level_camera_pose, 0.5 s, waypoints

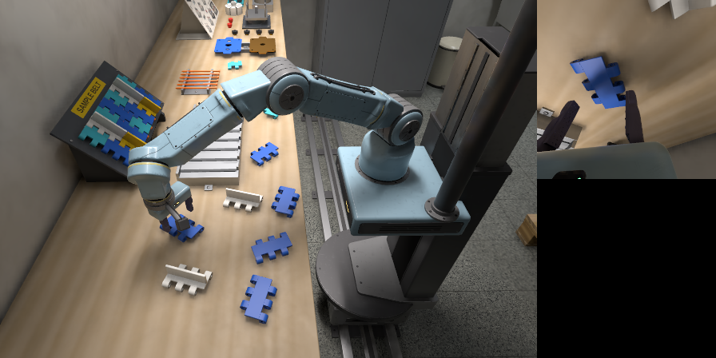R -254 683 562, 0 100 0, -56 0 -83, 71. Base. Camera 738, -1 68 73, 100 1 0
R436671391500600500444500417071 B500500500

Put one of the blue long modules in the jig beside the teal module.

R437680391500600500445500416071
